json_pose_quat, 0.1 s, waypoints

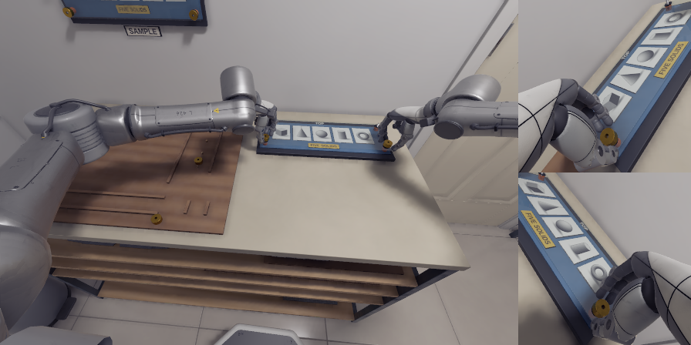R 710 -337 50, 0 -1 -100, 90 44 -1, 29, tips 15 28 134, 26 73 135, 7 73 135, -11 43 71. L 701 49 51, -1 -1 -100, -92 39 1, 30, tips 15 -28 134, 25 -74 135, 7 -74 135, -11 -44 71. Base. Camera 134 8 509, 66 7 -75, 11 -99 0
{"right": {"position": [0.710, -0.337, 0.050], "rotation": [0.002, 0.529, 0.849, -0.006], "gripper": 0.029, "thumb": [0.015, 0.028, 0.134], "index": [0.026, 0.073, 0.135], "middle": [0.007, 0.073, 0.135], "ring": [-0.011, 0.043, 0.071]}, "left": {"position": [0.701, 0.049, 0.051], "rotation": [0.006, 0.552, -0.834, 0.001], "gripper": 0.030, "thumb": [0.015, -0.028, 0.134], "index": [0.025, -0.074, 0.135], "middle": [0.007, -0.074, 0.135], "ring": [-0.011, -0.044, 0.071]}, "base": [0.000, 0.000, 0.000]}

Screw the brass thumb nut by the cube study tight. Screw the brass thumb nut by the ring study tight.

{"right": {"position": [0.711, -0.338, 0.051], "rotation": [0.002, 0.356, 0.935, -0.004], "gripper": 0.028, "index": [0.026, 0.072, 0.135]}, "left": {"rotation": [0.001, 0.700, -0.714, 0.000], "thumb": [0.015, -0.027, 0.134], "index": [0.026, -0.074, 0.135], "middle": [0.007, -0.073, 0.135]}, "base": [0.000, 0.000, 0.001]}
